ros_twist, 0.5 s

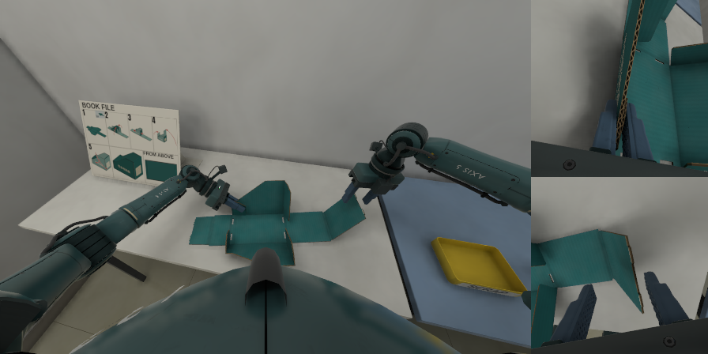R 429 -268 158, 1 14 -99, 3 -99 -14, 56. L 481 88 38, -19 -80 -58, -95 0 31, 8. Base. Head 0 46. Camera 110 0 577, 70 0 -72, 0 -100 0

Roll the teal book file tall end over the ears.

right_twist: {linear: {x: 0.005, y: -0.139, z: -0.062}, angular: {x: 0.16, y: 0.01, z: 0.00}}
right_gripper: {position: 0.036}
left_twist: {linear: {x: 0.000, y: 0.000, z: 0.000}, angular: {x: 0.00, y: 0.00, z: 0.00}}
left_gripper: {position: 0.006}
cmd_vel: {linear: {x: 0.000, y: 0.000}, angular: {z: 0.000}}
head: {pan: 0.00, tilt: 0.00}
